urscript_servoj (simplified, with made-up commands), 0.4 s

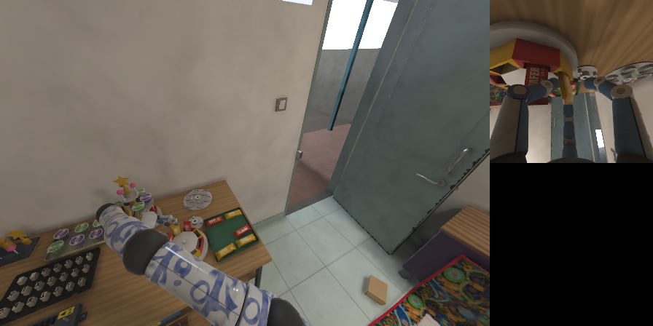R joints -41 67 -24 48 -12 86 68, 610 175 97, 0 -63 -78, 80 -47 38, 48, tips 0 -30 146, 26 15 147, -33 13 148. Torso joints 526. Base. Camera 33 108 771, 72 -42 -55, -50 -87 1
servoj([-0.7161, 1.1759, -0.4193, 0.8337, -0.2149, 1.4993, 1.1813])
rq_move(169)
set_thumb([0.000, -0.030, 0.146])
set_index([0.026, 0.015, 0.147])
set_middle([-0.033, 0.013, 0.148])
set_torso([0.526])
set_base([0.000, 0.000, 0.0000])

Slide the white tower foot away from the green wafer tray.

servoj([-0.5461, 1.0644, -0.3187, 1.1256, -0.4837, 1.2670, 0.4478])
rq_move(178)
set_thumb([0.000, -0.028, 0.146])
set_middle([-0.025, 0.014, 0.146])
set_base([0.000, 0.000, -0.0004])
